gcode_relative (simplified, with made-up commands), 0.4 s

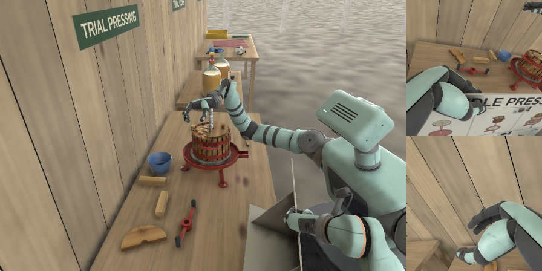R 599 -272 420, 32 89 -33, 94 -34 0, 34, tips 13 16 104, 20 63 105, 5 63 105. L 398 91 291, -38 -79 -48, -92 29 25, 0, tips 12 -32 104, 20 -41 105, 5 -43 105. Base. Camera 735 553 816, -17 -86 -48, -98 21 -2

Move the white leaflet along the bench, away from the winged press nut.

T1 G91 G1 X0.0 Y0.0 Z0.0 A0.0 B0.0 C0.0 S34.2
T2 G91 G1 X10.5 Y-4.3 Z-10.5 A0.9 B0.1 C-0.4 S0.0
T2 M100 (thumb) 1.4 -0.3 -0.1
T2 M100 (middle) 0.1 1.0 -0.2
